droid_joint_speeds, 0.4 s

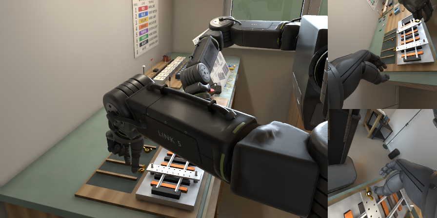R joints 90 28 -109 114 113 -46 -54, 332 19 81, 0 0 -100, -58 82 0, 36, tips 15 15 104, 20 64 105, 6 64 105, -9 33 56, -18 33 50. L joints 86 82 -87 113 106 -56 -29, 453 302 173, 0 0 -100, -58 82 1, 16, tips 13 -25 105, 20 -53 105, 5 -53 105, -9 -34 55, -18 -33 50. Torso joints 750. Base. Camera 248 750 514, 27 -87 -41, -96 -30 0

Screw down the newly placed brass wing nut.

[-0.07, 0.13, -0.02, -0.03, 0.01, -0.04, -0.18, 0.55, -0.007, -0.006, 0.001, 0.000, 0.000, 0.000, 0.000, 0.000, 0.000, 0.000, 0.000, 0.000, 0.000, 0.000, 0.000, 0.00, 0.00, 0.00, 0.01, -0.01, 0.00, 0.01, 0.81, 0.000, 0.000, 0.000, 0.000, 0.000, 0.000, 0.000, 0.000, 0.000, 0.000, 0.000, 0.000, 0.000, 0.000, 0.000, 0.000, 0.000, 0.000, 0.000]
